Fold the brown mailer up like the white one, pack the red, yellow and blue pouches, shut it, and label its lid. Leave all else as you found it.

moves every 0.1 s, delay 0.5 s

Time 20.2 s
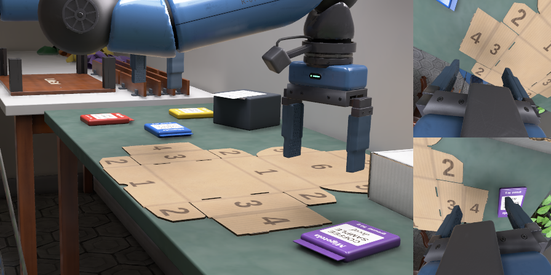C512 R542555472500600500570500429094e465506455 L478542564500600500570500429094e404502538

hold
B500500495
B500500482
B501500465
B501499451
B501499441
B501499436
B501499435
B501499441
B500500451
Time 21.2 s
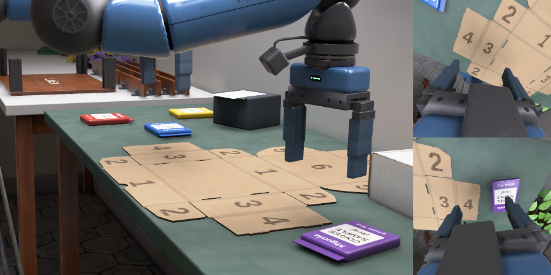C512 R541554462500600500565500424094e463506452 L484542558500600500565500424094e408502538

B500500465
B500500482
hold
L500500501
hold
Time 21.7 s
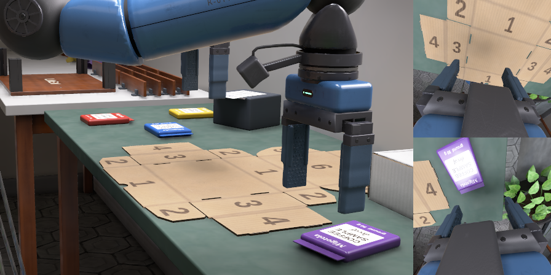C512 R534555427500600500544500410094e455506436 L502542534500600500544500410094e425502534

hold
hold
R500502509500500500460 L497506502500500500460
R500505519500500500460 L495514505500500500460
R500507528500500500460 L492520508500500500460
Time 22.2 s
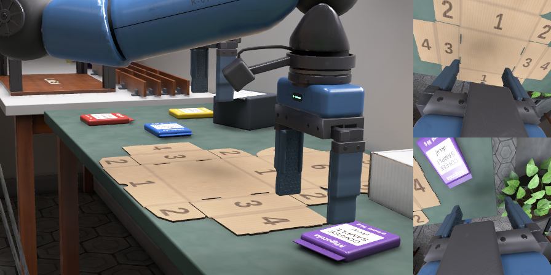C512 R532555423500600500541500409094e454506434 L504542532500600500541500409094e426502534

R500508534 L490524509
R500509537500500500460 L490526509500500500460
R500509536500500500460 L490526509500500500460
R501509536501500500460 L491526509500500499460
R501510535501500500460 L492526507500500500460
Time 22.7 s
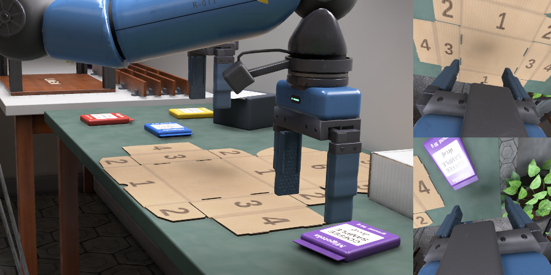C512 R532556429500600500541500409094e453506435 L502546533500600500541500409091e425503534

R501515531501500499468 L494527505500500500472
R500521525 L496527504
R500524515 L498524502
R500522505 L499519500
R500516501 L500512500
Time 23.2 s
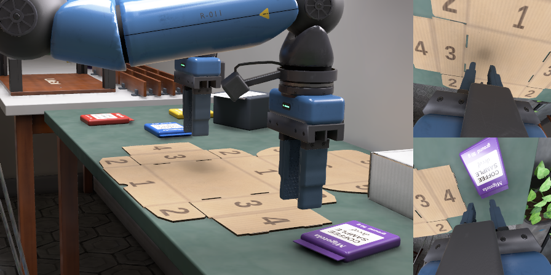C512 R532561449499600500541500409025e453506437 L497560538500600500541500409021e418505535

R500510500500500500500 L500508500
R499507499 L499507500
R499505499 L498508499
R499503500 L497509499
hold
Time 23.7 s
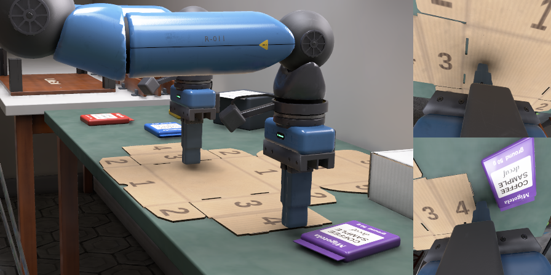C512 R532573458500600500541500409000e454506439 L495573539500600500541500409000e416505535

hold
R497503505
R496502510 L498508499
R496501510
R498499506
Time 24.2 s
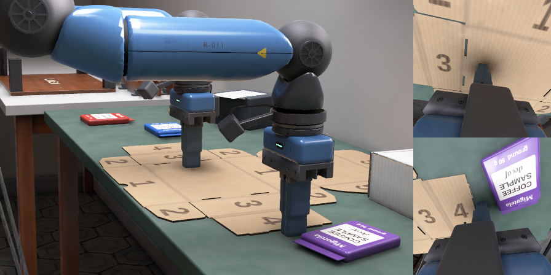C512 R532575458501600500541500409000e455506439 L496574539501600500541500409000e417505535

R498493506
R497485507
R495476513
R492471520
R488474528
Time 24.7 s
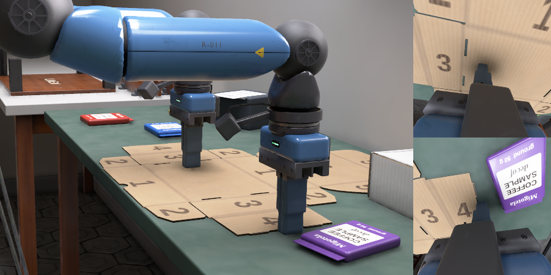C512 R531575459501600499541499409000e454506439 L496574539500600501541500409000e417505535

R487482530
R495499512
R505515489
R509523480
R508524481
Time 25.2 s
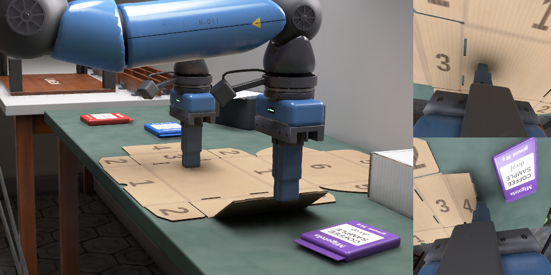C512 R529563464501600498540498409000e453506439 L495574539500600501541501409000e417505535

R507514484
R506500488 L498507500
R501488501 L498499500
R493484517 L498490503
R486489532 L495484515
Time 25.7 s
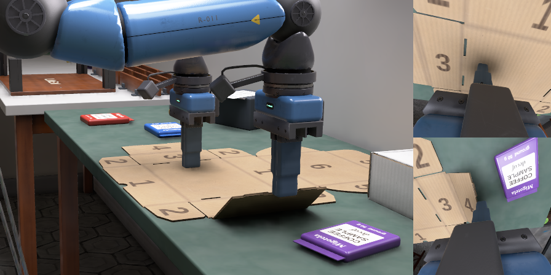C512 R529565463501600500541499409000e453506439 L495574539500600501541500409000e416505535

R482496542 L488485529
R480501546 L484491538
R480503547 L482495542
R481506547 L482497543
R482508545 L482498543
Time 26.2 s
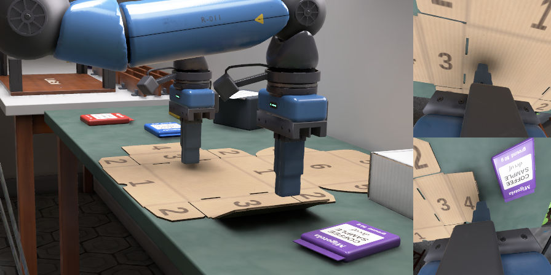C512 R528562466500600500541500409000e452506440 L494570542500600500541500409000e415505536

R483509541 L482498543
R485509537 L483498542
R489508528 L484500539
R492506519 L486502535
R495503510 L489503527
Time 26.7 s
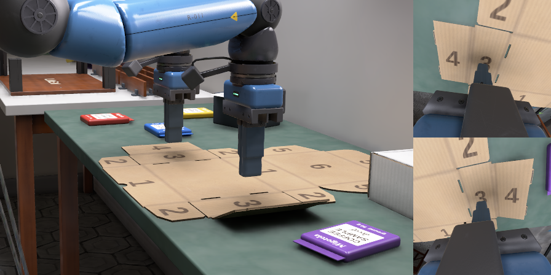C512 R518564489500600499541499409000e452506442 L485567562500600499541499409000e409506538

L493502518
L496501509
hold
hold
hold
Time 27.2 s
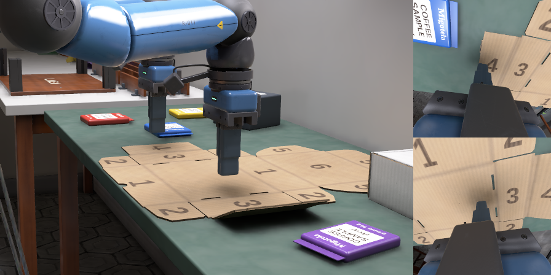C512 R511568504500600499541499409000e454505448 L476567583500600499541499409000e408506540

R500508501 L499509501
R499516502 L499517501
R499515502 L499516501
R499511501 L500511500
R499509500 L501506495
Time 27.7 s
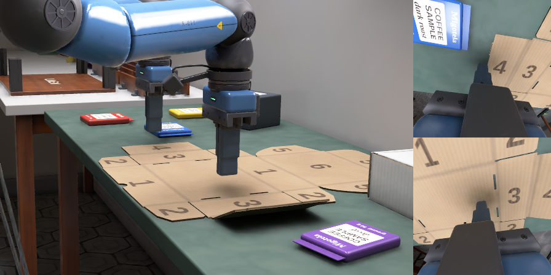C512 R511568505500600500541500409000e454505448 L474568586500600500541500409000e408506541

R498508499 L503503491
R498508499 L503501492
L503499495
L503493495
L504485493
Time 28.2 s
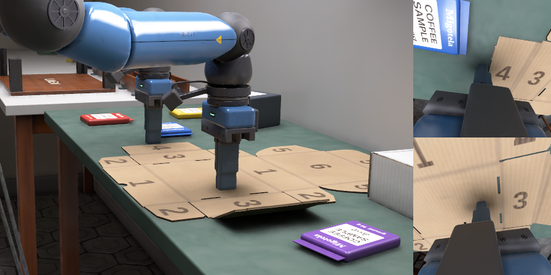C512 R510574505500600500541500409000e455505449 L474575586500600500541500409000e409506541

L506476487
L509471481
L512473473
L513482470
L506499488
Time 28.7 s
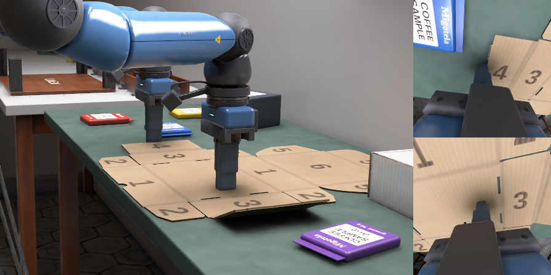C512 R510574505501600499541499409000e455505449 L475572584500600501541501409000e408506541

L496514511
L492523521
L493524520
R498508499 L494514516
R498507499 L496501514
